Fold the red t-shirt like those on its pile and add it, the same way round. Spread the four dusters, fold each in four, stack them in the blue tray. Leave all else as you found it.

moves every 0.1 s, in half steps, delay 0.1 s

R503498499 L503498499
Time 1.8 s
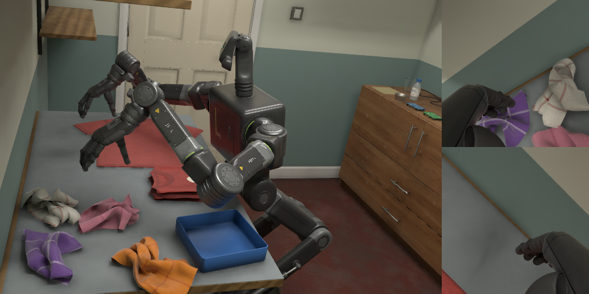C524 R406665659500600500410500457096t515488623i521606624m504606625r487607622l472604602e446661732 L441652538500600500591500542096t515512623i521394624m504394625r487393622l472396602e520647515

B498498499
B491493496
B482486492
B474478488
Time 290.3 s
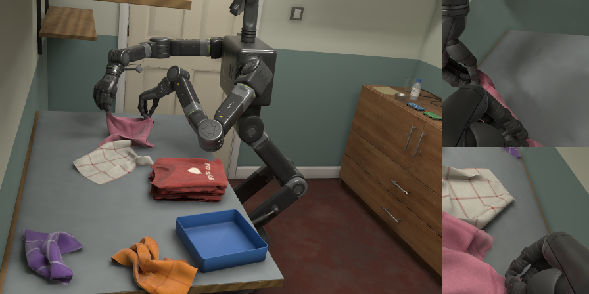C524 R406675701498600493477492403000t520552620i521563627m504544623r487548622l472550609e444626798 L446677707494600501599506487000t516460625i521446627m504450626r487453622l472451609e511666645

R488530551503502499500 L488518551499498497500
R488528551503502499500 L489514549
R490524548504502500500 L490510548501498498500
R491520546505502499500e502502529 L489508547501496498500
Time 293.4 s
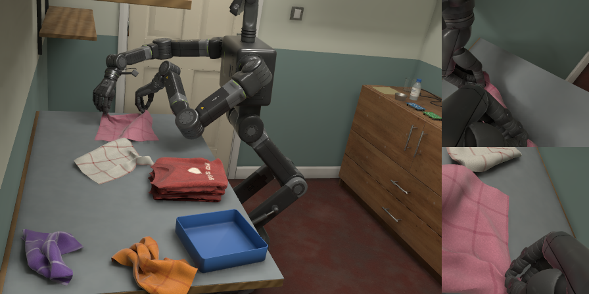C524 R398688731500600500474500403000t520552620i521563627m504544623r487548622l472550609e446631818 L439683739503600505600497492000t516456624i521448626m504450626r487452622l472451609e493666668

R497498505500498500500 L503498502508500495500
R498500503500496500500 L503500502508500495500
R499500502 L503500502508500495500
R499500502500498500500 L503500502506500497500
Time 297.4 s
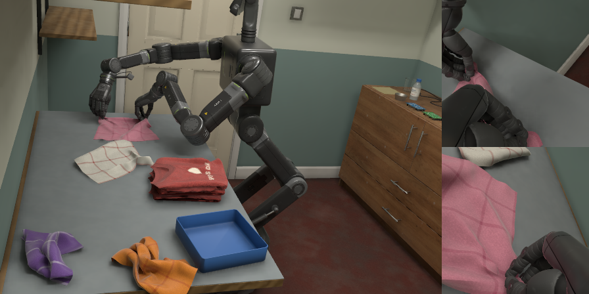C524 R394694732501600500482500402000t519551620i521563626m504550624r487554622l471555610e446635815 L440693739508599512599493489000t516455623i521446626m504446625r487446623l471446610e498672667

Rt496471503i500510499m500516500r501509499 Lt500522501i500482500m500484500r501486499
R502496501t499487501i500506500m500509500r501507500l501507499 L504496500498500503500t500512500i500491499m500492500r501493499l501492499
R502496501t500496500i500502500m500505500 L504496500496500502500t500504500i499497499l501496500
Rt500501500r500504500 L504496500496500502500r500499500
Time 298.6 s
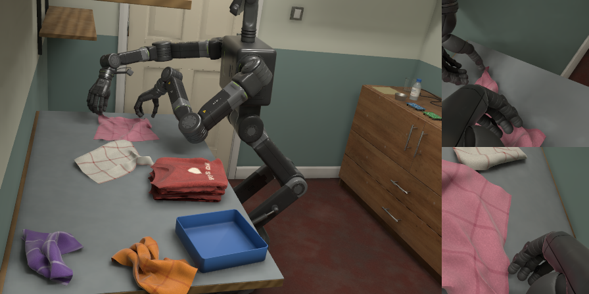C524 R393687734499600500482500402034t515522624i521572625m504572625r488572622l472574609e445632816 L443686739502600502598499482035t515478624i521429625m504428625r487428622l472426610e496669667

R502456508 L521456489495520504500
R509460512 L520462477497522501500
R514460511 L522466471500524500500e507476457
R513462513 L520466470500524500500
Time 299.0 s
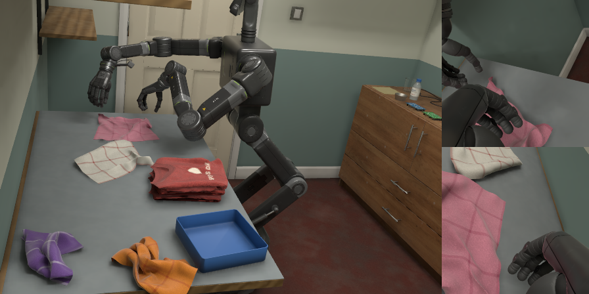C524 R393680735499600500482500402034t515522624i521572625m504572625r488572622l472574609e445628818 L446679736500600500595500470035t515478624i521429625m504428625r487428622l472426610e495666664

R509474508 L515476479
L507490492500506500500
hold
hold
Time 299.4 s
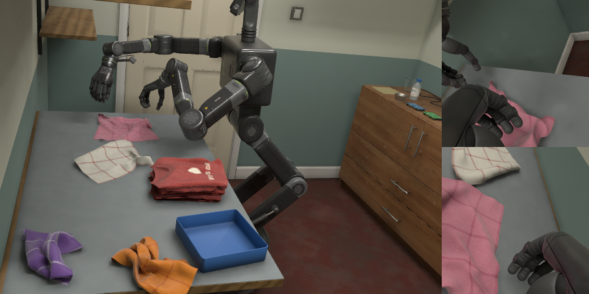C524 R395676737499600500482500402034t515522624i521572625m504572625r488572622l472574609e445626821 L448676733500600500592500461035t515478624i521429625m504428625r487428622l472426610e496663658

hold
L492506509500504500500t500498500r500503500l500503500
L483516520500508500500t500493499i500503500m500501500
L478526526500510500500t500497500i500502500m500502500r500502500l500501500
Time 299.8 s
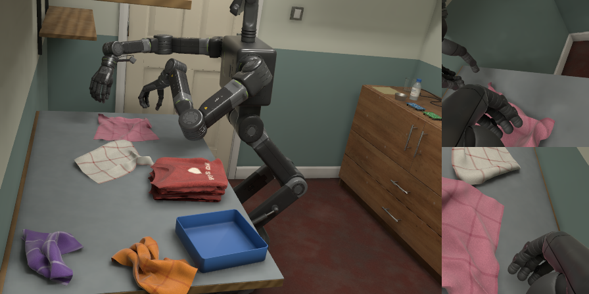C524 R395676737499600500482500402034t515522624i521572625m504572625r488572622l472574609e445626821 L447677734500600500591500460034t515477624i521429625m504428625r487429622l472428610e496663658

L479532527500512500500t500496499m500501500r500501500l500501500
L481538524502514501500t501489498i500505499m500503500
L484540519502516501500t500499500i500501500m501500500
L490542513t500495499i500504499m500502499
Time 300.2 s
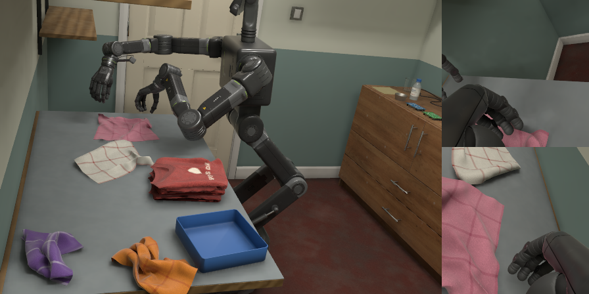C524 R395676737500600500482500402034t515522624i521572625m504572625r488572622l472574609e445626821 L442684740500600500587500451022t516468623i521433625m504431625r487431622l472429610e495664661

L493542508500506500500t499507501i500498500m500501500
L498540503i500498501
L499534502i500498501
L500520500
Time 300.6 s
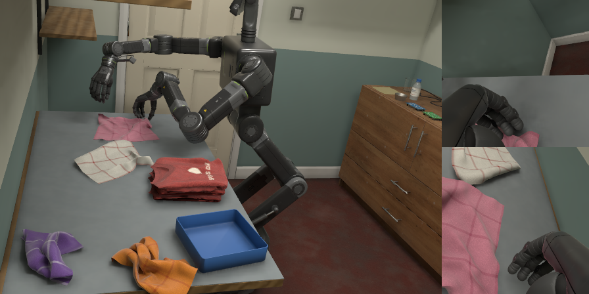C524 R395676737500600500482500402034t515522624i521572625m504572625r488572622l472574609e445626821 L440694741500600500585500448027t515474624i521431626m504432625r487431622l472429610e498668662

hold
L503500499
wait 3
L503500499
L503502499
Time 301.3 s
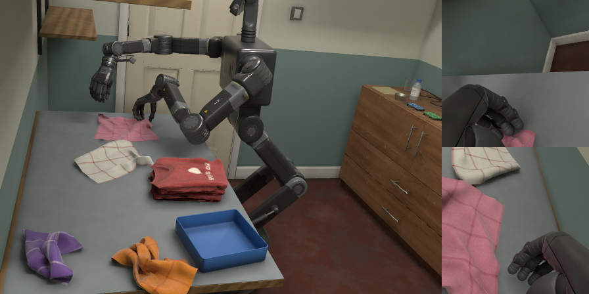C524 R395676737500600500482500402034t515522624i521572625m504572625r488572622l472574609e445626821 L440695741500600500585500448027t515474624i521432625m504432625r487431622l472429610e498669662

L503504499
L501504498
L501506498
L501506498
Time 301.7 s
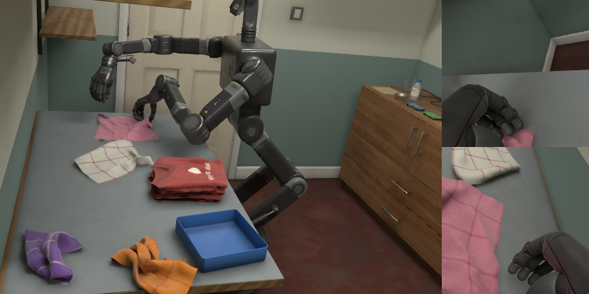C524 R395676737499600500482500402034t515522624i521572625m504572625r488572622l472574609e445626821 L440696741500600500585500448027t515474624i521432625m504432625r487432621l472429610e499669662

L503506499
Lm500499501r500499500
Li500499500
Lt501501501m500498501
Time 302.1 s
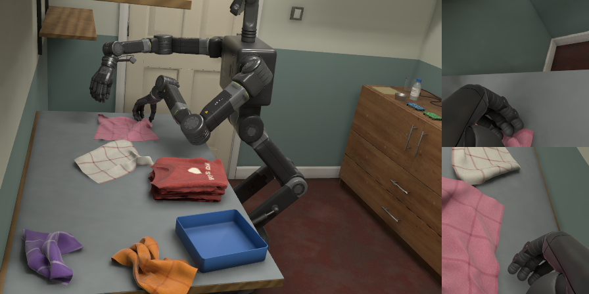C524 R395676737500600500482500402034t515522624i521572625m504572625r488572622l472574609e445626820 L440696741500600500585500448027t515474624i521432625m504432625r487431621l472429610e499669662

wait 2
Lt501496500i500504500m500505500r500504500l500506500
L503504499t500495500
Li500505500r500505500l501506500
L503502499t500494500i500505500m500506500r500505500l501506500
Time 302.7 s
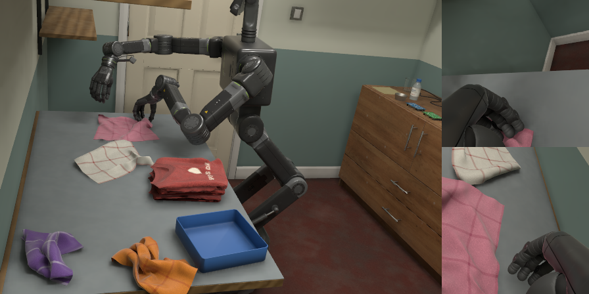C524 R395676737500600500482500402034t515522624i521572625m504572625r488572622l472574609e445626820 L440696741500600500585500448023t515473625i521435625m504435626r487434621l472435610e498669662

Lt500493500i500505500m500506500r500505500l500506500
Li500506500m500506500r500505500l500506500
L501502498t501491499i500506500m500506499r500505500l500506500
Lt501489499i500506500m500507499r500505500l500506500
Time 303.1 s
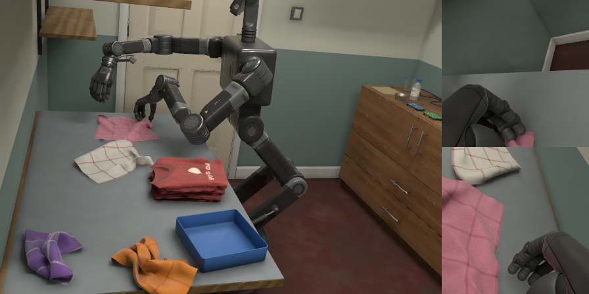C524 R395676737499600500482500402034t515522624i521572625m504572625r488572622l472574609e445626820 L441696741501600500585499448015t515471626i521442626m504442626r487441621l472443610e498669662

Li500506500r500505500l500506499
Lt500490499i500506500m500506500r500505500l500506499
Lt500489498i500507499m500506499r500505500
L502502501t500490499i500508498m500506500r500505500
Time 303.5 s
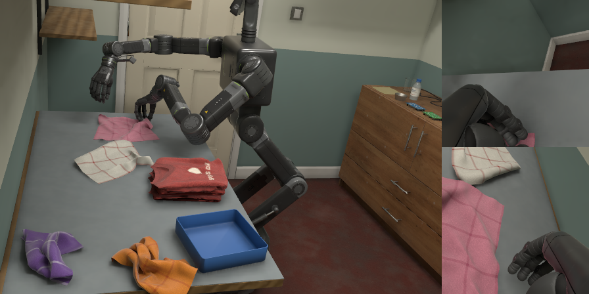C524 R395676737500600500482500402034t515522624i521572625m504572625r488572622l472574609e445626820 L440696741500600500585500448002t515464626i521447626m504447626r487447622l472449609e498669662

Lt500491499m500506499r500505500
Lr500504500
Lt501492497m500503498
Lt501485494i499506497m501505497
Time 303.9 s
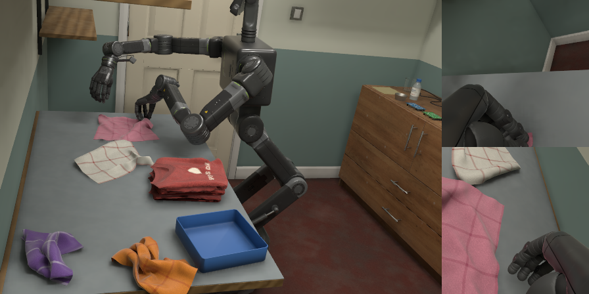C524 R395676737499600500482500402034t515522624i521572625m504572625r488572622l472574609e445626821 L440695741500600500585500448000t515461626i521451625m504450627r487452622l472451609e498669662

Lt502479492i499510496m501507496
Lt502477492
L503502499
Lt502479492
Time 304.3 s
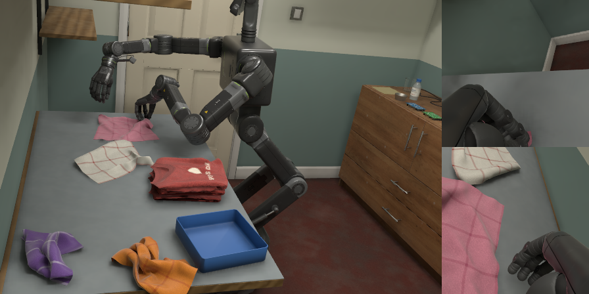C524 R395676737499600500482500402034t515522624i521572625m504572625r488572622l472574609e445626821 L440696741500600500585500448000t515459625i522452625m504450626r487453622l472451609e498669662

hold
hold
hold
L502504501
hold
hold
L503502499
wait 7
L503496502
L504492505
L507486509502500501500
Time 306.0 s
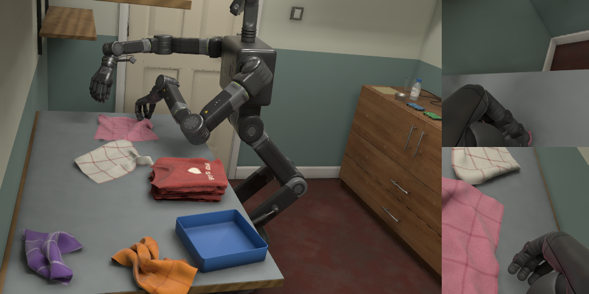C524 R395676737500600500482500402034t515522624i521572625m504572625r488572622l472574609e445626821 L441695742500600500585500448000t515458625i522452625m504450626r487453622l472451609e498669663

L508484510
L509488512
L510492515
L513496517
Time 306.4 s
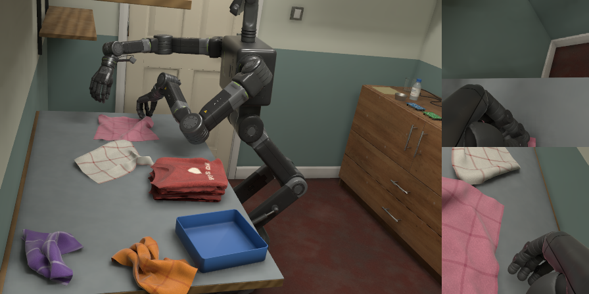C524 R395676737499600500482500402034t515522624i521572625m504572625r488572622l472574609e445626821 L442693744500600501585500448000t515458625i523452625m504450626r487453622l472451609e498669663

L514496520
L514498520
L512498519
L511500516
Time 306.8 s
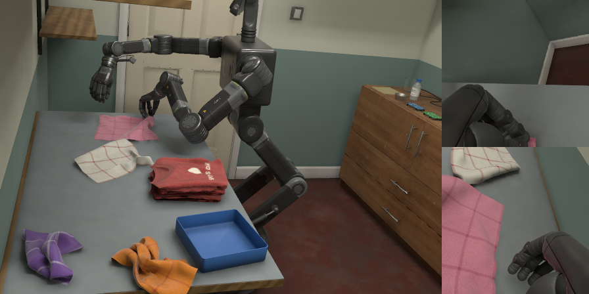C524 R395676737499600500482500402034t515522624i521572625m504572625r488572622l472574609e445626821 L444693748500600500585500448000t515458625i523452625m504450626r487453622l472451609e497670667

L510502515
L509504512
L507506509
L504504505
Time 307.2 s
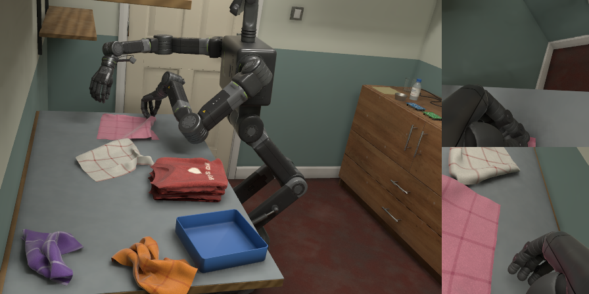C524 R395676737500600500482500402034t515522624i521572625m504572625r488572622l472574609e445626821 L446694750500600501585500448000t515458625i523452625m504450626r487453622l472451609e497671668

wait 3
Lt502484493i498507497m500505497r500498500l500499501
Lt501498498i499495501m500495499r500492500l498492501
L503496499t500514500i499484501m500485500r499482501l499482501
L503496499499500502500t500519500i500479501m500481500r500480500l500480500
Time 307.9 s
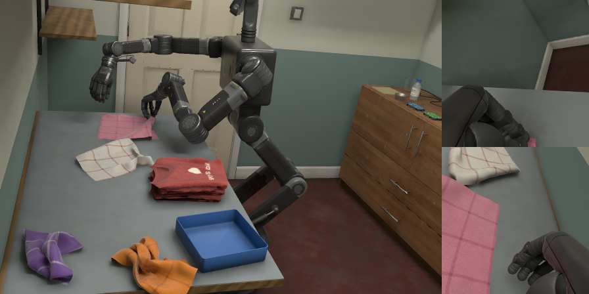C524 R395676737500600500482500402034t515522624i521572625m504572625r488572622l472574609e445626821 L446694751500600501585500448000t514459624i522450625m504448625r487448622l471446610e497671669

L503494499t500517500i500483499m500485500
L503494499i499490499r501492499l501492499
L501494498l501497499
L501492498m500499500r500498500
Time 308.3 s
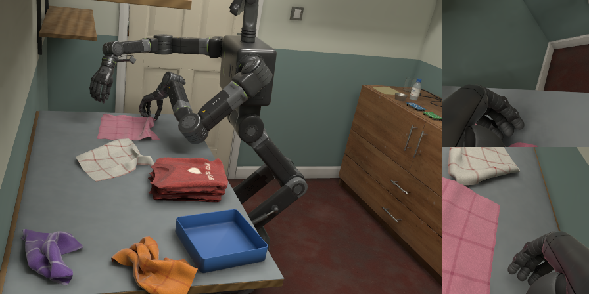C524 R395676737500600500482500402034t515522624i521572625m504572625r488572622l472574609e445626821 L446694751499600500585501448031t515476624i521430625m504430625r488430621l472428609e496671669

L503488499
L504484498
L504482498
L504482498
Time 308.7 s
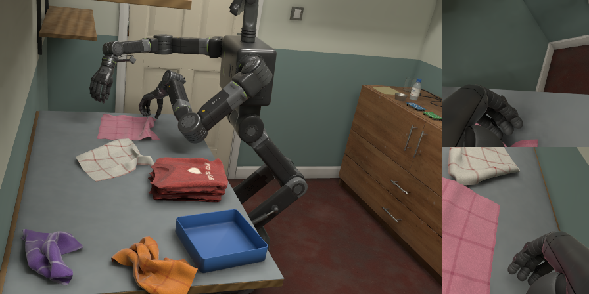C524 R395676737500600500482500402034t515522624i521572625m504572625r488572622l472574609e445626821 L446692751499600500585501448033t515477624i521430625m504430625r488429621l472427609e496670669

hold
hold
hold
L507478492
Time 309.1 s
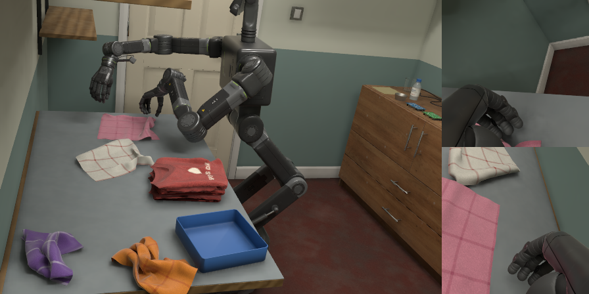C524 R395676737500600500482500402034t515522624i521572625m504572625r488572622l472574609e445626821 L446690751499600500585501448033t515477624i521430625m504430625r488429621l472427609e495670669

L511458486
L513450478501500498500
L516458470499498497500
L516468461500490500500
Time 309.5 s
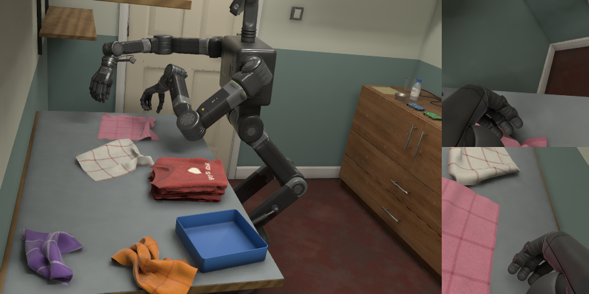C524 R395676737500600500482500402034t515522624i521572625m504572625r488572622l472574609e445626821 L448683747500600500585500448033t515477624i521430625m504430625r488429621l472427609e494667666

L520480454500482500500
L523486446500478500500
L522490439500478500500
L521490429500480500500
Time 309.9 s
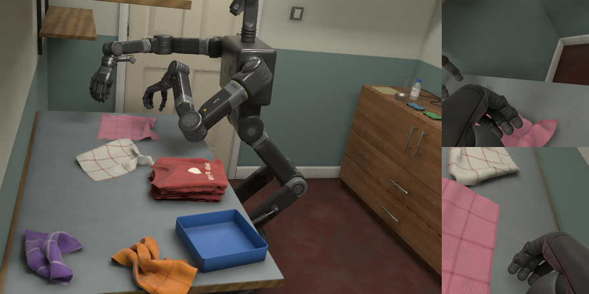C524 R395676737500600500482500402034t515522624i521572625m504572625r488572622l472574609e445626821 L452679738500600500591500459033t515477624i521430625m504430625r488429621l472427609e498667660

L521492424498480499500e534492446
L521494424498480499500
L520496426498482499500
L517496431500484500500
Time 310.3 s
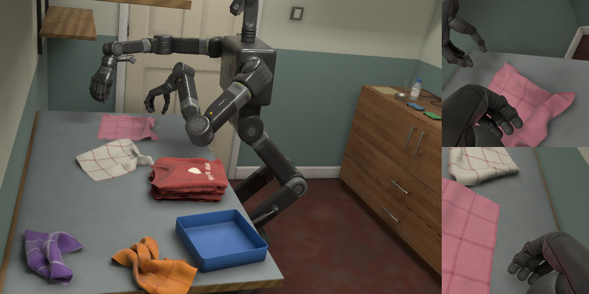C524 R395676737500600500482500402034t515522624i521572625m504572625r488572622l472574609e445626821 L455678724500600500596500471033t515477624i521430625m504430625r488429621l472427609e504666652

L515498439500486500500
L511498462
hold
hold
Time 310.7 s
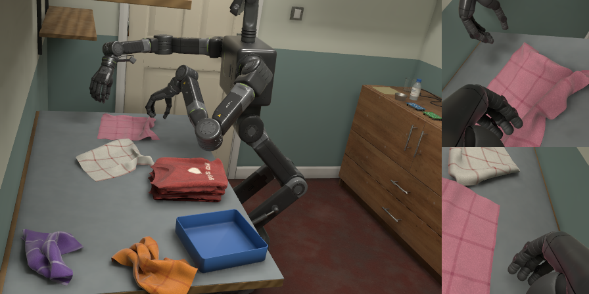C524 R395676736499600500482500402034t515522624i521572625m504572625r488572622l472574609e445626821 L458678712500600500598500480033t515477624i521430625m504430625r488429621l472427609e512665643

hold
hold
R522498506497506501500t500503500i500497500m500498500r500497500l500497500 L499498490501500503500t500498500i500502500m500502500r500502500l500502500
R544498512494512503500i500498500m500499500 L497498482502502508500t501495499i500503499
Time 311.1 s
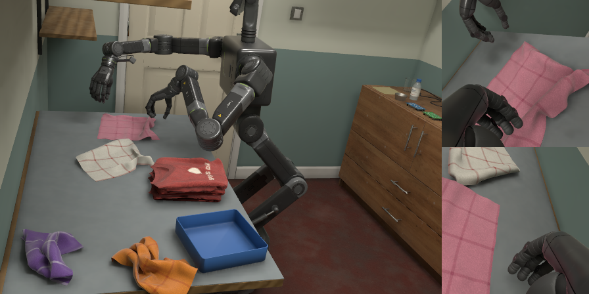C524 R395676737499600500482500402034t515522624i521572625m504572625r488572622l472574609e446626822 L458678712500600500598500480033t515477624i521430625m504430625r488429621l472427609e513665643

R560498520492518505500t501510498i500495499m500498499 L496498475503502511500t500498500i500502500
R567498521491520504500t500501500i500499500m500500501 L495498474502504513500t500495499i500502499
R571500521489522503500t501507499i500496500m500498500 L494500471504504514500t500501501i500500501
R577502520488524505500t500496501i500501501m500499501 L494500471504504516500
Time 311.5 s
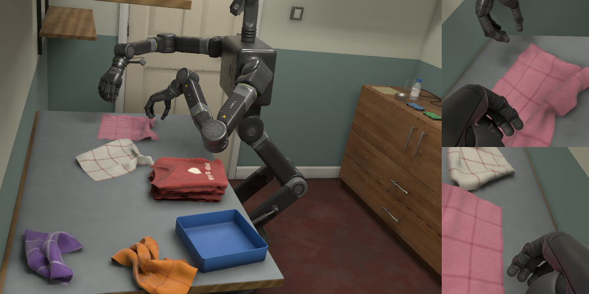C524 R407676740496600495470494405026t515528624i521568625m504570625r488569622l472571609e450626837 L456678707492600502597508478026t515473624i521433625m504432625r488431621l472429609e520664637

R579502519488526505500 L496500472504504516500
R579502519488526505500e530508555 L495500476504504516500
R578502518486526504500e530514548 L498500480504504516500
R574504516486526504500 L500500484504504516500
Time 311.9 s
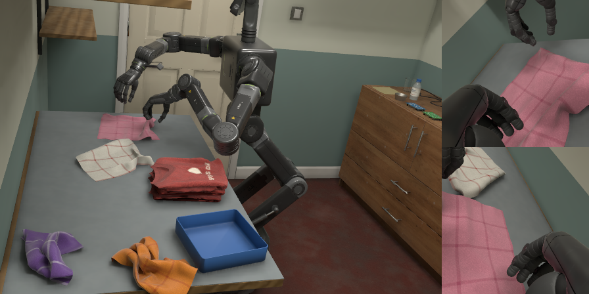C524 R420676743491599488456486412028t515526624i521568626m504569626r488569622l472571609e455627846 L454678702483598505595518476028t515475625i521432626m504432625r488431621l472429609e528663633

R572506515488526505500 L502502489504504516500
R569510513488528505500 L501504494502504515500
R568522510490526506500 L502518497
R563536507491524507500 L501532498
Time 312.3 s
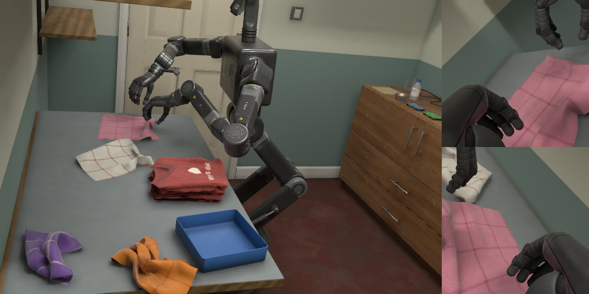C524 R436678746484597481439475425028t515525624i521568626m504569626r488569622l472571609e462637853 L454679700471595508592530473028t515475625i521432626m504432625r488431621l472429609e538662630

R546546504491520507500 L500544500
R527552502494514506500 L500548500
R511550502498508503500e514534496 L500548500
R503546502e508520498 L500544500
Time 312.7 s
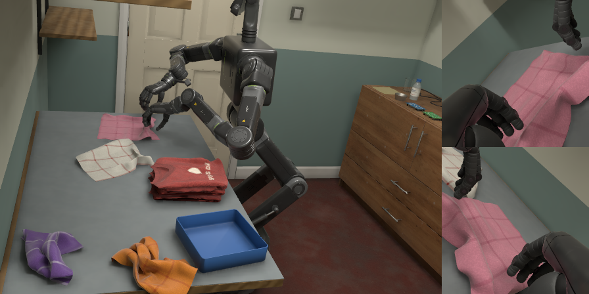C524 R444688747477595479431469434028t515525624i521568626m504569626r488569622l472571609e466647852 L454688700471595508592530473028t515475625i521432626m504432625r488431621l472429609e542665631

R500528500 L500528500
R500512500 L502512501
hold
hold
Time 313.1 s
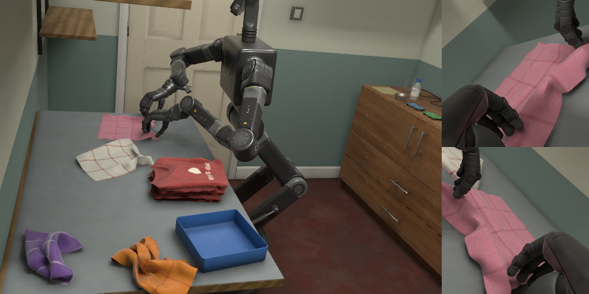C524 R445693747477595479431469435028t515525624i521568626m504569626r488569622l472571609e466649852 L454693700471595508592530473028t515475625i521432626m504432625r488431621l472429609e543666632

hold
hold
L499498502
R497498501 L497498501
L497498501
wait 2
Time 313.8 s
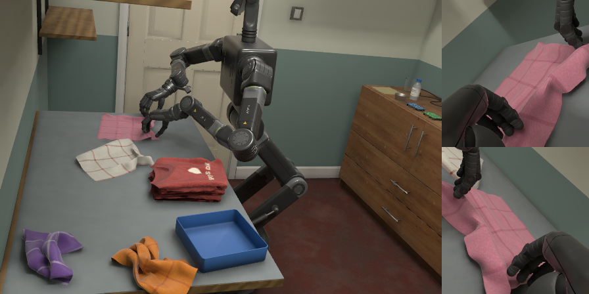C524 R444693747477595479431469435028t515525624i521568626m504569626r488569622l472571609e466648852 L454693700471595508592530473028t515475625i521432626m504432625r488431621l472429609e543666632

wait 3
R500500500 L500500500
L500502500
R500502500 L499502502
R499504497 L499502502
L499502502
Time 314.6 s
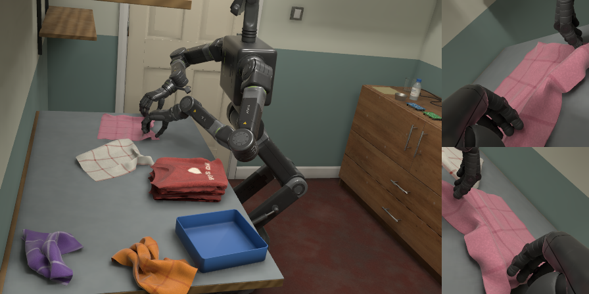C524 R444693747477595479431469435028t515525624i521568626m504569626r488569622l472571609e466649852 L453693700471595508592530473028t515475625i521432626m504432625r488431621l472429609e543667632

R498502499 L500502500
R500502500 L500502500
R500502500 L500502500
R500502500 L500502500
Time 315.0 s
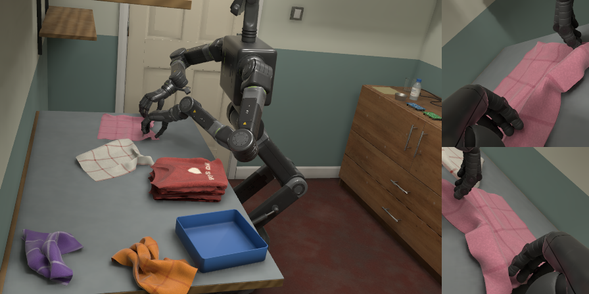C524 R444694746477595479431469435028t515525624i521568626m504569626r488569622l472571609e466649852 L453694700471595508591530473028t515475625i521432626m504432625r488431621l472429609e543667632

hold
hold
R502500501 L501502498
R507502504t500499500 L505502496
R510502506 L509502493
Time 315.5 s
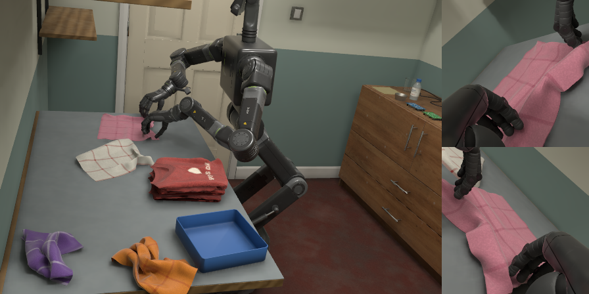C524 R444694747477595479431469435027t515526624i521568626m504569626r488569622l472571609e467649852 L454694700471595508591530473027t515474625i521432626m504432625r488431621l472429609e543667632

R514504508 L511502490t499502500
R514504508 L512504491
R514504508t499495501 L512504491
R514504508 L512504491t498505500
